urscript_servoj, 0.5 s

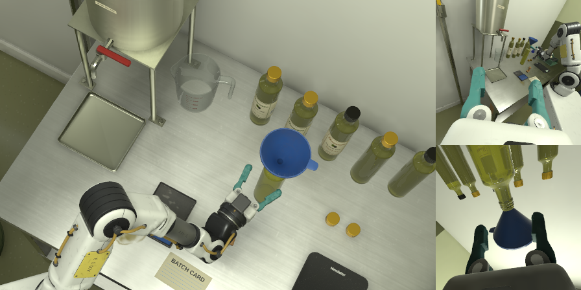R joints 45 36 -41 125 -20 -76 30, 206 -670 1181, 53 -85 4, 85 53 1, 72. L joints 25 14 5 100 -105 -100 -116, 452 126 1342, 9 -99 -14, -100 -9 1, 72. Torso joints 764. Camera -188 -330 2748, 30 -16 -94, -29 -95 7
servoj([0.7833, 0.6201, -0.7071, 2.1827, -0.3455, -1.3185, 0.5291]) # right
rq_move(0) # right
servoj([0.4304, 0.2486, 0.0869, 1.7500, -1.8255, -1.7366, -2.0283]) # left
rq_move(0) # left
set_torso([0.764])

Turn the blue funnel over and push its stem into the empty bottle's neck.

servoj([0.7821, 0.5529, -0.7472, 2.3417, -0.3988, -1.4241, 0.4908]) # right
servoj([0.4298, 0.2495, 0.0872, 1.7488, -1.8254, -1.7354, -2.0276]) # left
